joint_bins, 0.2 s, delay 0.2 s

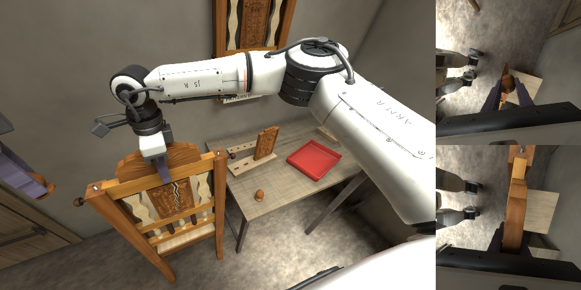R joints 103 7 -101 79 -75 84 -22, 472 14 325, 0 0 -100, 100 4 0, 23. L joints 136 43 -131 97 -59 82 159, 464 264 413, 0 0 -100, 87 50 0, 36. Torso joints 369. Base. Head -20 41. Camera 150 -29 695, 70 -26 -66, -34 -94 0

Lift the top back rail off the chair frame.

136 127 134 124 134 138 126 27 128 128 128 128 128 128 128 49 128 128 128 128 128 128
